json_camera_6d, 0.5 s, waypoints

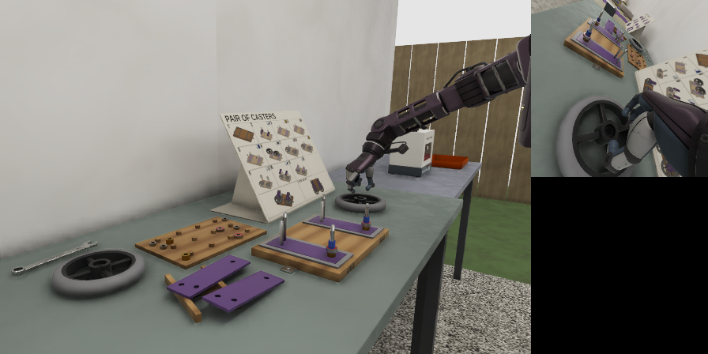R 275 45 1068, -1 98 21, -86 10 -50, 29, tips 13 11 91, 13 68 92, 6 37 63, -8 33 55, -18 33 50. Base. Camera 307, 1 -98 -21
{"arm": {"position": [0.275, 0.045, 1.068], "rotation": [0.509, 0.185, -0.841, -0.861, 0.097, -0.500], "gripper": 0.029, "thumb": [0.013, 0.011, 0.091], "index": [0.013, 0.068, 0.092], "middle": [0.006, 0.037, 0.063], "ring": [-0.008, 0.033, 0.055], "little": [-0.018, 0.033, 0.050]}, "base": [0.000, 0.000, 0.000]}

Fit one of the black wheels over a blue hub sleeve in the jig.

{"arm": {"position": [0.274, 0.076, 1.074], "rotation": [0.520, 0.187, -0.834, -0.854, 0.103, -0.510], "gripper": 0.029, "thumb": [0.013, 0.011, 0.091], "index": [0.013, 0.068, 0.091], "middle": [0.006, 0.037, 0.063], "ring": [-0.008, 0.033, 0.055], "little": [-0.018, 0.033, 0.050]}, "base": [0.000, 0.000, 0.000]}
